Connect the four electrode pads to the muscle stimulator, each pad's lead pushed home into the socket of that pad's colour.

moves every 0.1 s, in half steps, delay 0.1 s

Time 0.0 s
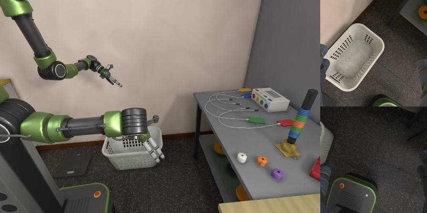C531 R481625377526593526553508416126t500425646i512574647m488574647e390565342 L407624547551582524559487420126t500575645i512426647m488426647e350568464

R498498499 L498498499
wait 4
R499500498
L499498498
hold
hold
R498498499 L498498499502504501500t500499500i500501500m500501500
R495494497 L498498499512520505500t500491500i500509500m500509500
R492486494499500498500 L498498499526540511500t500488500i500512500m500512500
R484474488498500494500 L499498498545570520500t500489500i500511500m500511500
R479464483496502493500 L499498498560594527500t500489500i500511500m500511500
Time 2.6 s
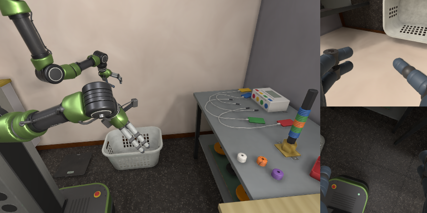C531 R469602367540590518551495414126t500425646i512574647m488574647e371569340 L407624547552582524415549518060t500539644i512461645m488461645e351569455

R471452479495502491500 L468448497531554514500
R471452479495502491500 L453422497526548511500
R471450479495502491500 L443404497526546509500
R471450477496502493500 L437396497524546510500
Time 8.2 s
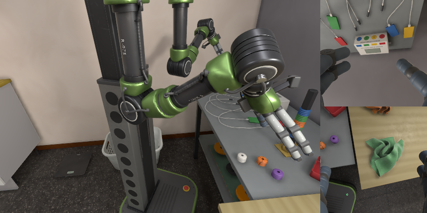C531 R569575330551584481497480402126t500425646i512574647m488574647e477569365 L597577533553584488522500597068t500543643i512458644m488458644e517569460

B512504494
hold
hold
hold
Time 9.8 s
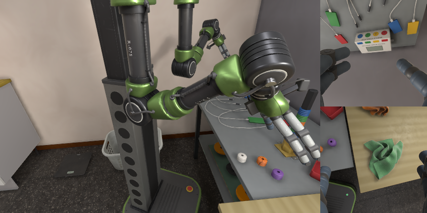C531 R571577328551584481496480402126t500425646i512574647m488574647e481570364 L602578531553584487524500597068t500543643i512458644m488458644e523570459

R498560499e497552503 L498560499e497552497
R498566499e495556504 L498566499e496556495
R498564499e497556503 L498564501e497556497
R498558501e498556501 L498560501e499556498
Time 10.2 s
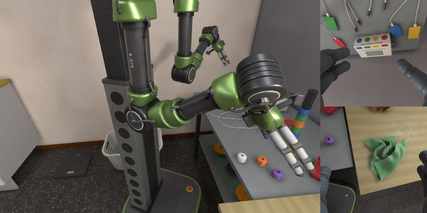C531 R571587328551584481496480402126t500425646i512574647m488574647e481578365 L602588531553584487524500597068t500543643i512458644m488458644e523578458

R498556501e500556500 L498556501e500556500
R498554501e502556499 L498552501e501556502
R498554501e500556500 L498554501e500556500
R498554501e500556500 L498554501e500556500
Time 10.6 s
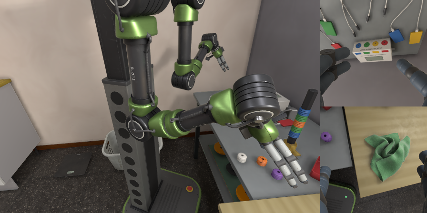C531 R571596328551584481496480402126t500425646i512574647m488574647e481587365 L602597531553584487524500597068t500543643i512458644m488458644e523587458

R498552501e502556499 L498552499e500556500
R498552501e502556499 L498552499e500556500
R498556499e500556500 L498554499e500556500
R498554499e502556499 L498554501e500556500
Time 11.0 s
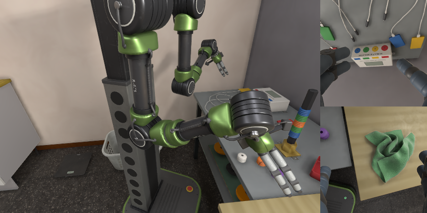C531 R571605328551584481496480402126t500425646i512574647m488574647e481595365 L602606531553584487524500597068t500543643i512458644m488458644e523595458

R498554499e500556500 L498554501e500556500
R498554501e502556499 L498554501e500556500
R498554501e500556500 L498556501e500556500
R498552501e502556499 L498552501e501556502
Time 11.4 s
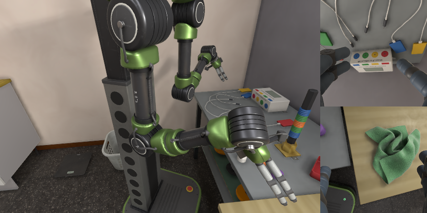C531 R571613328551584481496480402126t500425646i512574647m488574647e481604365 L602615531553584487524500597068t500543643i512458644m488458644e523604458

R498542501e507556496 L498542501e504556505
R498528501e507542496 L498526501e504542505
hold
hold
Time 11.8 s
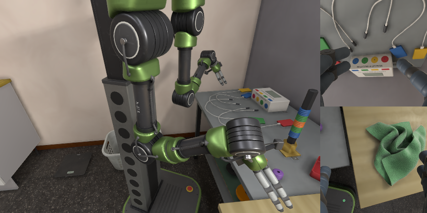C531 R571620328551584480496480402126t500425646i512574647m488574647e481613364 L602621531553584487524500597068t500543643i512458644m488458644e523613459

hold
L498502499
hold
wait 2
L507506502501500504500t500493490i500507490m500507490
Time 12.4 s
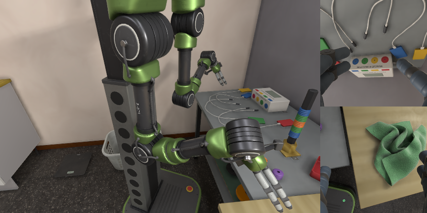C531 R571620328551584480496480402126t500425646i512574647m488574647e481614364 L602621531553584487524500597068t500543643i512458644m488458644e523614459

L518516505501500510500t500488487i500512487m500512487
L538534508504500522500t500489488i500511488m500511488
L555552511505500532500t500489493i500510494m500510494
L566566514505502540500t500497498i500501499m500501499
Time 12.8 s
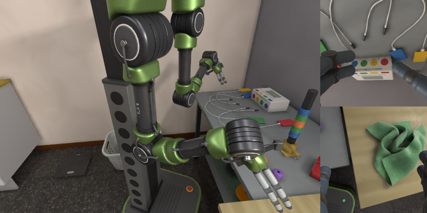C531 R571620328551584481496480402126t500425646i512574647m488574647e481614364 L605624531549586487524501597046t500533632i512469633m488469633e525614461

L568576514506502544500t500500499i500504499m500504499
L564582513506502544500t500497499
L557586511508500543500t500489495i500508497m500508497
L546590508508500543500t500497500i500501500m500501500
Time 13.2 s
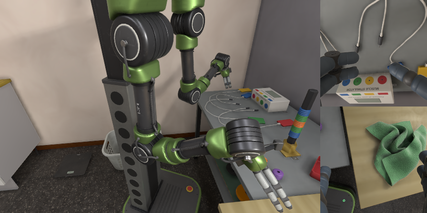C531 R571620328551584481496480402126t500425646i512574647m488574647e481614364 L615636534528595490524504597039t500529630i512473631m488473631e534614470

R498500499 L535592505508500542500t500496498i500504499m500504499
L522578504506502536500t500504502i500498501m500498501
L511556503505502526500
L504532501
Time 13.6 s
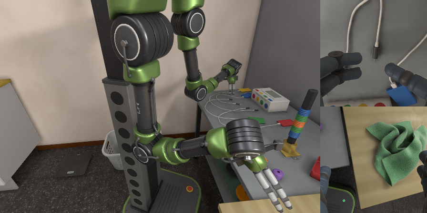C531 R571620328551584480496480402126t500425646i512574647m488574647e481614364 L621650535505600493523506597029t500523628i512477630m488477630e544612475

hold
L499504498501500502500
hold
hold
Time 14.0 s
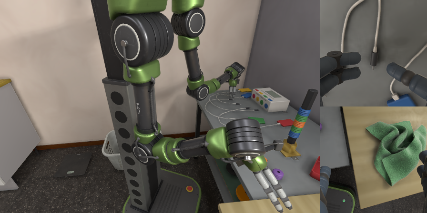C531 R571620328551584480496480402126t500425646i512574647m488574647e481614364 L622655535499600494524506597033t500526629i512475630m488475630e546611476

hold
Lt500496500i500504500m500504500
L496504499i500505500m500505500
L496508499t500496500
L496512499t500496500i500504500m500504500
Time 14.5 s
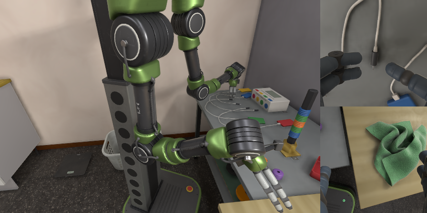C531 R571620328551584480496480402126t500425646i512574647m488574647e481614364 L622655535499600494524506597029t500524629i512478630m488478630e546611476

L496514499t500495498i500503499m500503499
L496514499t500498500i500502500m500502500
L498514501t500495498i500504499m500504499
L498514501t500501502i500500501m500500501
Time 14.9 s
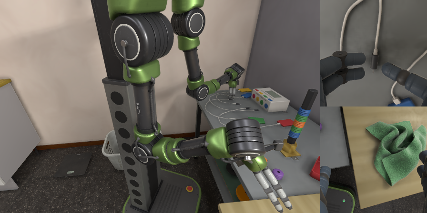C531 R571620328551584480496480402126t500425646i512574647m488574647e481614364 L621657535499600494523506597020t500519628i512482630m488482630e546612475

L498514499t500501501
L498514499
L498514499
L498514499
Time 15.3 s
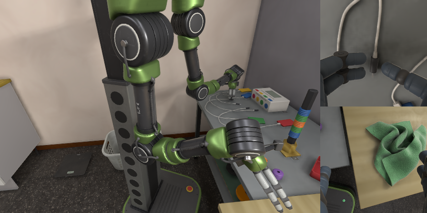C531 R571620328551584480496480402126t500425646i512574647m488574647e481614364 L621659535499600494523506597020t500519629i512482631m488482631e545612475

L498514499
L498514499
L498514501
L498514501
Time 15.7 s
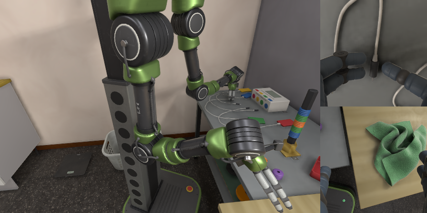C531 R571620328551584480496480402126t500425646i512574647m488574647e481614364 L621662535499600494523506597020t500520629i512482631m488482631e545612475

L498514501
L498498501
hold
L498496499t500501502
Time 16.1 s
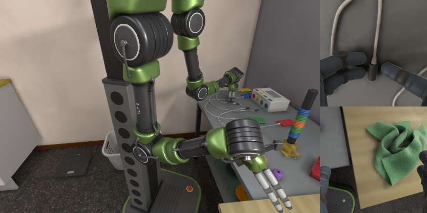C531 R571620328551584481496480402126t500425646i512574647m488574647e481614364 L621663535499600495523506597020t500519628i512482631m488482631e545612475

hold
hold
hold
L498500499
L496508499498502501500
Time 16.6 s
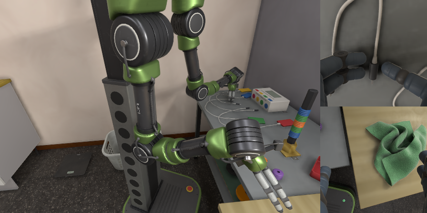C531 R571620328551584480496480402126t500425646i512574647m488574647e481614364 L621663535499600494524506597020t500519630i512482631m488482631e545612475

L496514499498504501500t500496500i500504500m500504500
L496516499t500495500i500505500m500505500
L495514497i500505500m500505500
Lt500496501i500505500m500505500
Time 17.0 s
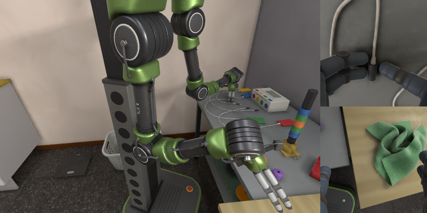C531 R571620328551584481496480402126t500425646i512574647m488574647e481614364 L621663535499600494525506597013t500515628i512485631m488485631e545612475

Lt500497502i500505500m500505500
Lt500497502i500505500m500502500
Lt500503502i500505500m500500499
Lt500495498i500505497m500506497
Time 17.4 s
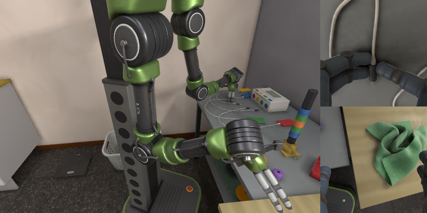C531 R571620328551584481496480402126t500425646i512574647m488574647e481614364 L621664535499600494525506597006t500512628i512489631m488488631e545612475

Lt500488492i500510493m500512493
Lt500483488i500514490m500516491
hold
Lt500485491i500513492
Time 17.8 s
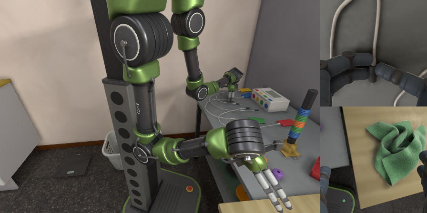C531 R571620328551584481496480402126t500425646i512574647m488574647e481614364 L621664535498600494525506597003t500510625i512491630m488489630e545612475

Lt500486492
hold
hold
L497496497
L500484494
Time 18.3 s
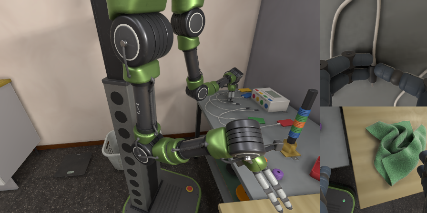C531 R571620328551584481496480402126t500425646i512574647m488574647e481614364 L621664535498600494525506597002t500509625i512491630m488489630e545612475

L515464479500498500500
L533450464500494500500
L551452446498490501500
L563462434496484501500
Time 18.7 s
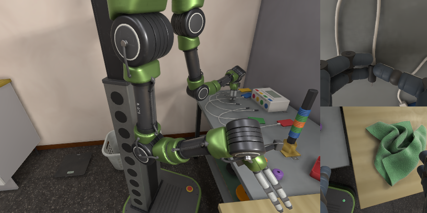C531 R571620328551584480496480402126t500425646i512574647m488574647e481614364 L624659531498600494524507597002t500508625i512491630m488488631e546612475

L571476428496482501500
L574486425495480504500
L576492424495480504500
L576496424495478504500
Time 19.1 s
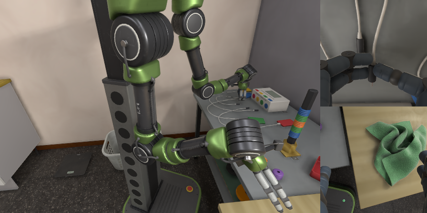C531 R571620328551584480496480402126t500425646i512574647m488574647e481614364 L635656520498600491514509599002t500508625i512491630m488488631e554610475

L579500428494478502500
L578504432496480501500
L564506449496484501500
L548506466498488501500
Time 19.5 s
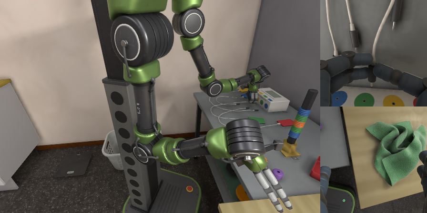C531 R571620328551584480496480402126t500425646i512574647m488574647e481614364 L648656509497599488502512599002t500508625i512491630m488488631e565606475

L528504482498492501500
hold
hold
L500498500
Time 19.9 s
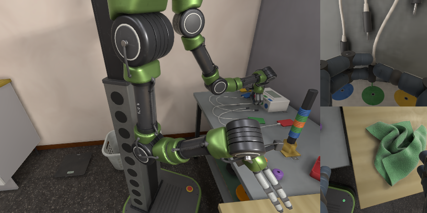C531 R571620328551584480496480402126t500425646i512574647m488574647e481614364 L653657506497599487498512599002t500508625i512491630m488488631e571603475

hold
hold
L507498502500498500500
L514498504501496502500
L518496505
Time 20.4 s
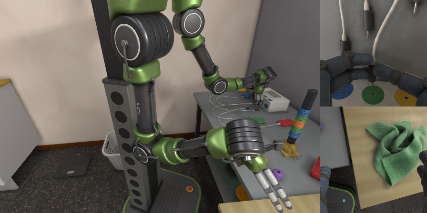C531 R571620328551584480496480402126t500425646i512574647m488574647e481614364 L653657506498599487498513599002t500508625i512491630m488488631e571602475

L518498503
L519496501500498500500
L519498501
L523496500
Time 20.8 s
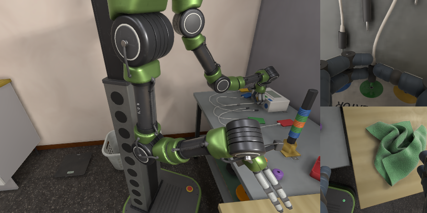C531 R571620328551584480496480402126t500425646i512574647m488574647e481614364 L657657507497599487496512599002t500508625i512491630m488488631e575600476

L525496501
L530496502
L534494503
L536494502
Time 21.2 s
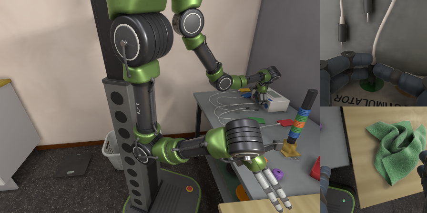C531 R571620328551584481496480402126t500425646i512574647m488574647e481614364 L659657507496599487495513599002t500508625i512491630m488488631e578598476

L534494503
hold
L530494502
L515496502
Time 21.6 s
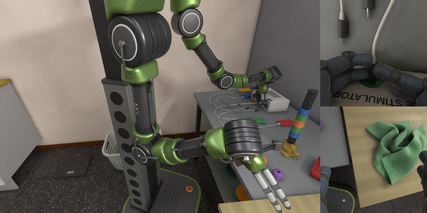C531 R570620328551584481496480402126t500425646i512574647m488574647e481614364 L660657507496599487495513599002t500508625i512490630m488488631e581596477

L500498500
L496498499
hold
hold
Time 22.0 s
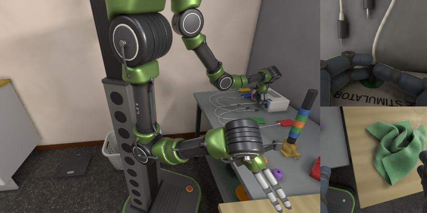C531 R571620328551584480496480402126t500425646i512574647m488574647e481614364 L660657507497599487496512599001t500508625i512491630m488488631e579598476

hold
Lt500489494i500513492m500515491
hold
Lt500488493m500516490
L499498498
L498500499
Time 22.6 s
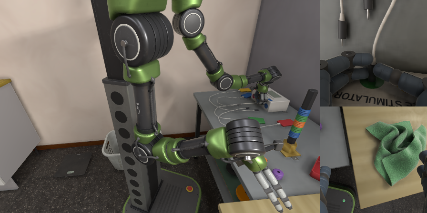C531 R571620328551584480496480402126t500425646i512574647m488574647e481614364 L660657507497599487495513599002t500508625i512491630m488488632e579598476

L496500499
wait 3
L498498499t500489494i500512493m500514491
L499498498t500498499i500504496m500506495
Lt500508503i500494499m500496498
L499496498t500512504i500490500m500493499
L498488499t500512505i500490501m500492499
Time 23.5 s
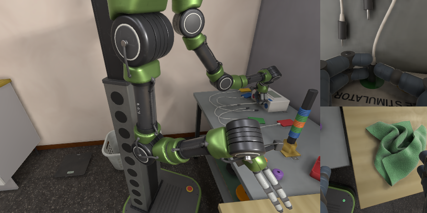C531 R571620328551584480496480402126t500425646i512574647m488574647e481614364 L660657507497599487496513599004t500510625i512490630m488487631e578598476

L490476501t500509503i500493501m500494500
L467458507500498500500t500503501i500498500m500498500
L440448517502494499500
L418456527504490499500t500499500
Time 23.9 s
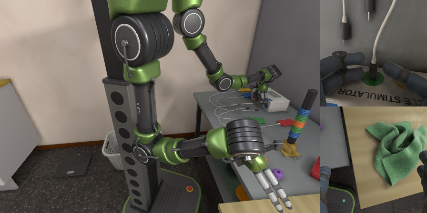C531 R571620328551584480496480402126t500425646i512574647m488574647e481614364 L659654507497599487495513599024t500522630i512481631m488480630e577599476

L405474537508484498500
L402500542508480498500
L407520545507478496500
L429532535507482496500
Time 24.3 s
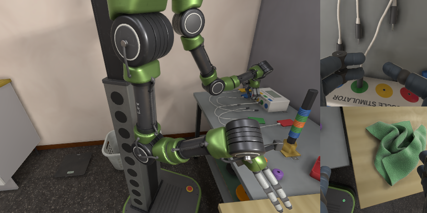C531 R571620328551584480496480402126t500425646i512574647m488574647e481614364 L645649512499600490488510599023t500521630i512481630m488481630e566605476

L455532523506488498500
L476522511
L489512505
hold
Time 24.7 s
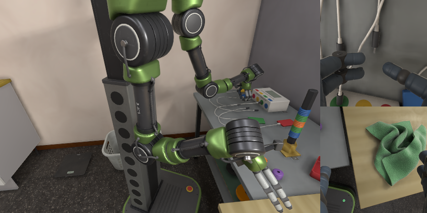C531 R571620328551584480496480402126t500425646i512574647m488574647e481614364 L636654517501600493480507598023t500521630i512481630m488481630e559608475

hold
hold
hold
L498508501
L496520501
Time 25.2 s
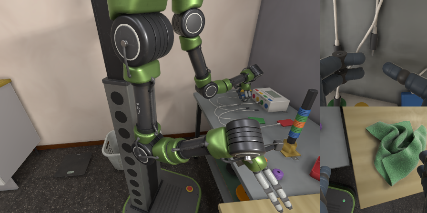C531 R571620328551584480496480402126t500425646i512574647m488574647e481614364 L636655517501600494480507598023t500521630i512481630m488481630e558608475

L494530502
L494536502
L492532502
L487524504502496499500
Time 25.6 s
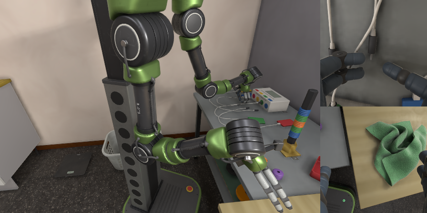C531 R571620328551584480496480402126t500425646i512574647m488574647e481614364 L636659518501600493480507598023t500521630i512481630m488481630e558608475

L476512509502488499500
L465504516502478499500
L457500525499470498500
L451500533499466498500
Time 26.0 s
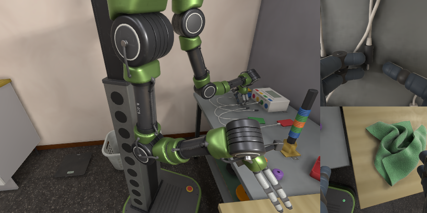C531 R571620328551584480496480402126t500425646i512574647m488574647e481614364 L633662519501600494475506597023t500521630i512481630m488481630e556609475

L450500537500464500500
L453498538500462500500
L459498539500464500500
L465498537500466500500
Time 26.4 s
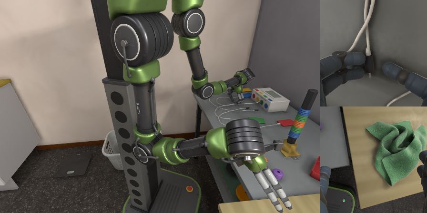C531 R571620328551584480496480402126t500425646i512574647m488574647e481614364 L626662524503600494457506590023t500521630i512481630m488481630e553610476

L473498529500476500500
L481498520501484502500
L489498512
hold
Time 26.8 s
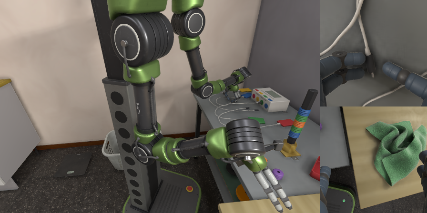C531 R571620328551584480496480402126t500425646i512574647m488574647e481614364 L621662529504600495444507582023t500521630i512481630m488481630e552610477

L496498501500498500500
hold
hold
hold
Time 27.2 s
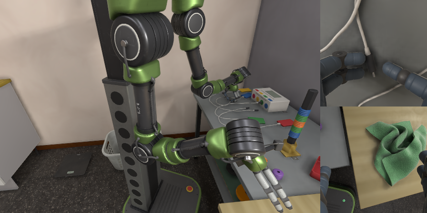C531 R571620328551584480496480402126t500425646i512574647m488574647e481614364 L620662530504600495442506581023t500521630i512481630m488481630e553609478

L499486498t500504499i500496500m500496500
L503470495t500506499i500494500m500494500
L514448477500506500500t500505500
L527432457500512500500
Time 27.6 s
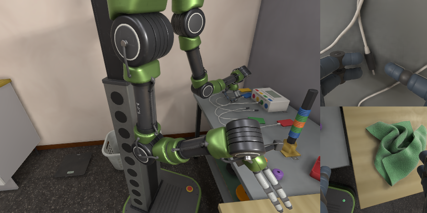C531 R571620328551584480496480402126t500425646i512574647m488574647e481614364 L621660530504600495442506581030t500524629i512477630m488477630e553609478

L544434434500524500500
L556446418500534500500
L563466407500542500500
L568480402500546500500
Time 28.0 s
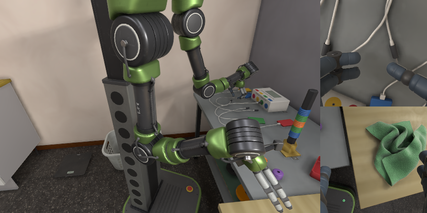C531 R571620328551584480496480402126t500425646i512574647m488574647e481614364 L628650520503600495454506588034t500526630i512475630m488475630e555609476

L569492399499548498500
L571502399499548498500
L570516401499548498500
L568526408500546500500
